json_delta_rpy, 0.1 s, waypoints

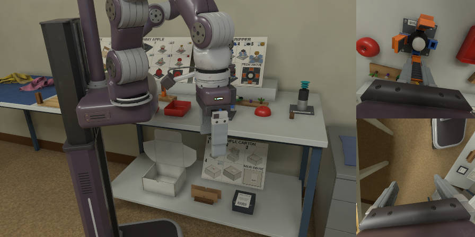R 238 -500 280, 0 0 -100, 0 100 0, 94. L 516 309 133, 0 0 -100, -86 51 0, 23. Base. Camera 103 -1018 557, 11 91 -39, 99 -14 -5

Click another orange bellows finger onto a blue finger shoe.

{"right": {"position": {"x": -0.7, "y": 0.8, "z": 0.5}, "rotation": {"roll": 0.0, "pitch": -0.1, "yaw": 0.0}}, "left": {"position": {"x": 0.7, "y": 0.7, "z": -4.0}, "rotation": {"roll": 0.0, "pitch": 0.1, "yaw": 1.2}, "grip": 0.00}, "base": {"forward": -0.8, "left": 0.5, "turn_left": 0.1}}
